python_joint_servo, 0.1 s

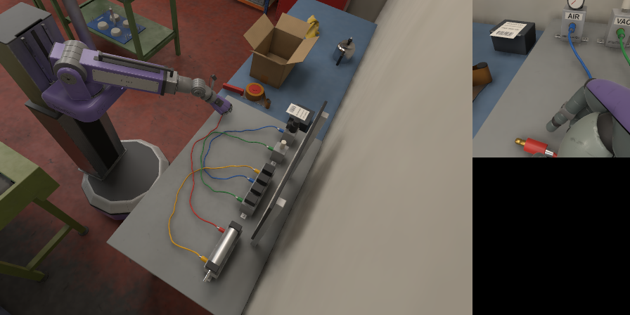R joints -28 75 28 1 -32 52, 599 336 43, 2 56 -83, 98 -19 -11, 13, tips 15 26 122, 15 70 123, 6 37 87, -8 31 78, -19 32 71. Torso joints 701. Base. Camera 927 -569 1126, -13 50 -86, 91 40 10
arm.servo_j([-0.492, 1.315, 0.028, 0.014, -0.555, 0.907])
arm.gripper.move(0.013)
arm.move_thumb(0.015, 0.026, 0.122)
arm.move_index(0.015, 0.070, 0.123)
arm.move_middle(0.006, 0.037, 0.087)
arm.move_ring(-0.008, 0.031, 0.078)
arm.move_little(-0.019, 0.032, 0.071)
torso.move(0.701)
base.move(0.000, 0.000, 0.000)

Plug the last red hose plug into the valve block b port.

arm.servo_j([-0.519, 1.273, 0.032, -0.083, -0.467, 0.981])
arm.move_ring(-0.008, 0.031, 0.077)
arm.move_little(-0.018, 0.033, 0.071)
